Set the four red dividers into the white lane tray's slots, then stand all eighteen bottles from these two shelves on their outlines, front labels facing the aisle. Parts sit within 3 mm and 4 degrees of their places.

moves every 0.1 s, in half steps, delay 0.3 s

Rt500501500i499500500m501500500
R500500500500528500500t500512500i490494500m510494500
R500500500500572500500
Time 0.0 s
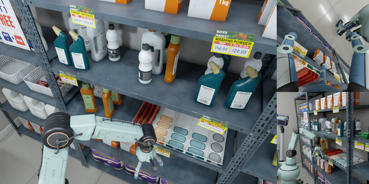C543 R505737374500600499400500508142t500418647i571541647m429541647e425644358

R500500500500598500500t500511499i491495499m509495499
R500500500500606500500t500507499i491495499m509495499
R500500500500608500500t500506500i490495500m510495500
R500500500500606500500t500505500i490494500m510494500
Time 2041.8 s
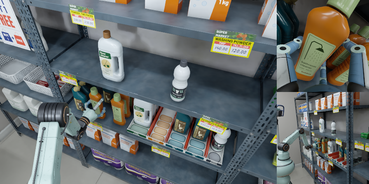C543 R433730474541500591591503459090t500437647i542523647m459525647e412651382

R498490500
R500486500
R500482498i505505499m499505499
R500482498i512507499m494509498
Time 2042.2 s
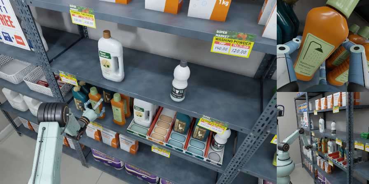C543 R433730474541500591591503459089t500436646i540522647m459523647e411651382

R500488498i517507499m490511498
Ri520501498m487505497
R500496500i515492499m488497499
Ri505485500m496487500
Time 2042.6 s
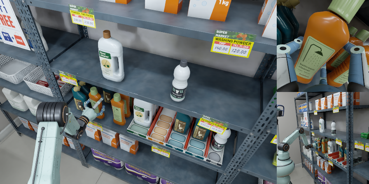C543 R433727474541499591591502459087t500442647i539529646m461527646e411649381

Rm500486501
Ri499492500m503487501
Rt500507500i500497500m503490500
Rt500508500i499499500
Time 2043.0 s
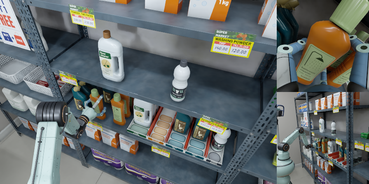C543 R433726474541499591591502459102t500448647i558528645m449534644e411648381

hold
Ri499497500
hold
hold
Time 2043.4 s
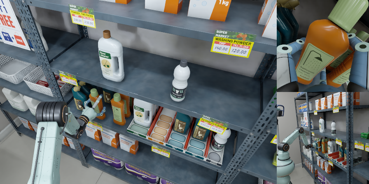C543 R433726474541499591591502459101t500446647i559521645m449530645e411648381

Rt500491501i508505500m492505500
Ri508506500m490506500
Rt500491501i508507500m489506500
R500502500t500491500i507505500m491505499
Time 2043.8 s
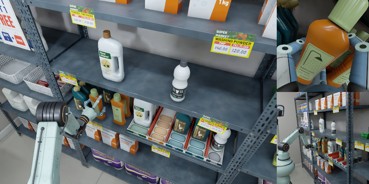C543 R433726474541499591591502459101t500446647i559521645m449530645e411648381

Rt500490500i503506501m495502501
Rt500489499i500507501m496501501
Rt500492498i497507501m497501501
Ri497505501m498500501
